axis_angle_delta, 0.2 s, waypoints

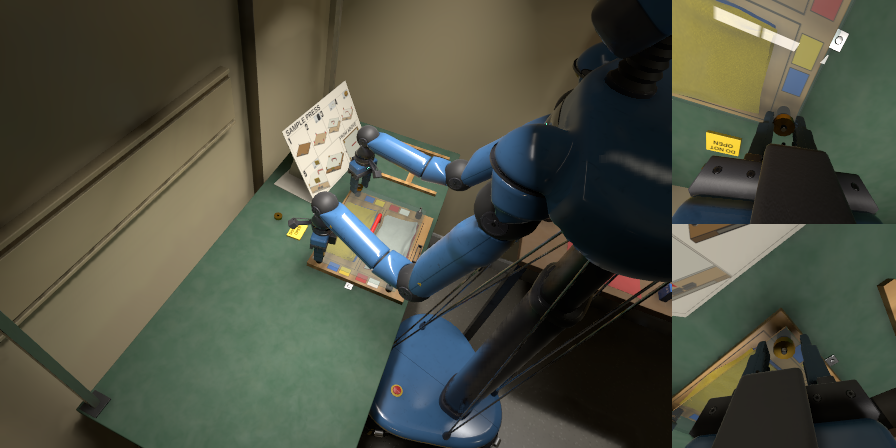R 587 -134 46, -1 0 -100, -21 -98 0, 45. L 492 196 44, 0 0 -100, -43 90 0, 29. Base. Camera 44 812 1069, 36 -55 -75, -77 -63 9

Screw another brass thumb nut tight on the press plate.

right position: 0.0 0.0 0.0; rotation: -0.50 0.55 0.67 0.1
left position: 0.0 0.0 0.0; rotation: -0.01 0.12 -0.99 0.1; gripper: 4.5
base: 0.0 0.0 0.0
